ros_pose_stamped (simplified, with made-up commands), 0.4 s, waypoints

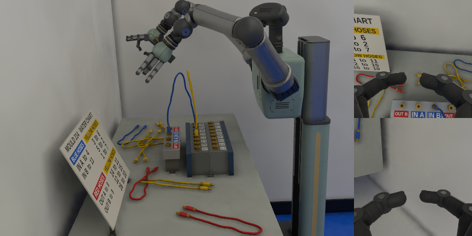R 679 -346 403, 71 -5 -71, 70 18 69, 17, tips 0 -18 129, 23 102 129, 0 16 130, -23 103 129. L 613 220 403, 70 0 -71, 1 -100 0, 17, tips 0 18 129, 23 -101 131, 0 -16 131, -23 -102 129. Base. Camera 424 1873 726, 4 -95 -30, -100 -2 -5
right_pose: {position: {x: 0.6788, y: -0.3456, z: 0.4035}, orientation: {x: 0.597, y: 0.705, z: 0.228, w: 0.309}}
right_gripper: {position: 0.0168}
right_thumb: {thumb_x: 0.0000, thumb_y: -0.0181, thumb_z: 0.1287}
right_index: {index_x: 0.0230, index_y: 0.1022, index_z: 0.1293}
right_middle: {middle_x: 0.0000, middle_y: 0.0165, middle_z: 0.1303}
right_ring: {ring_x: -0.0230, ring_y: 0.1030, ring_z: 0.1289}
left_pose: {position: {x: 0.6127, y: 0.2203, z: 0.4033}, orientation: {x: 0.925, y: 0.003, z: 0.381, w: 0.000}}
left_gripper: {position: 0.0168}
left_thumb: {thumb_x: 0.0000, thumb_y: 0.0182, thumb_z: 0.1289}
left_index: {index_x: 0.0230, index_y: -0.1010, index_z: 0.1307}
left_middle: {middle_x: 0.0000, middle_y: -0.0163, middle_z: 0.1305}
left_ring: {ring_x: -0.0230, ring_y: -0.1025, ring_z: 0.1293}
base: {forward: 0.0000, left: 0.0000, turn_left: 0.000}

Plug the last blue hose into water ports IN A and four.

right_pose: {position: {x: 0.6980, y: -0.2889, z: 0.2675}, orientation: {x: 0.636, y: 0.755, z: 0.067, w: 0.143}}
right_gripper: {position: 0.0172}
right_thumb: {thumb_x: 0.0000, thumb_y: -0.0184, thumb_z: 0.1289}
right_index: {index_x: 0.0230, index_y: 0.1014, index_z: 0.1298}
right_middle: {middle_x: 0.0000, middle_y: 0.0162, middle_z: 0.1305}
right_ring: {ring_x: -0.0230, ring_y: 0.1024, ring_z: 0.1293}
left_pose: {position: {x: 0.6149, y: 0.2205, z: 0.4018}, orientation: {x: 0.925, y: 0.003, z: 0.379, w: 0.000}}
left_gripper: {position: 0.0170}
left_thumb: {thumb_x: 0.0000, thumb_y: 0.0179, thumb_z: 0.1290}
left_index: {index_x: 0.0230, index_y: -0.1033, index_z: 0.1284}
left_ring: {ring_x: -0.0230, ring_y: -0.1028, ring_z: 0.1290}
base: {forward: 0.0002, left: 0.0000, turn_left: 0.000}
